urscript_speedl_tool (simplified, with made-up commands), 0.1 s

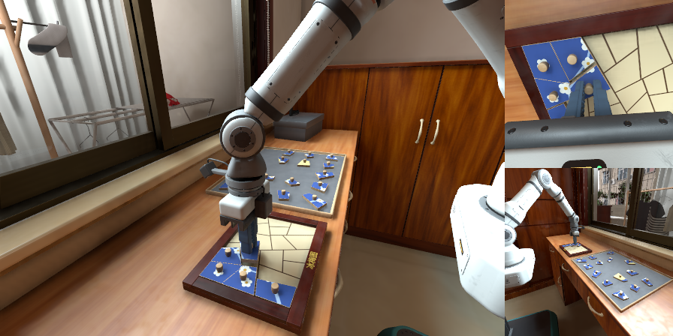R -16 317 386, 1 100 0, 45 0 89, 11. Camera 369, -1 37 93, 100 3 0

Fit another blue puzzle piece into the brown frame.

speedl(in_tool([0.000, 0.000, 0.000, 0.00, 0.00, 0.00]), a=5)
rq_move(254)
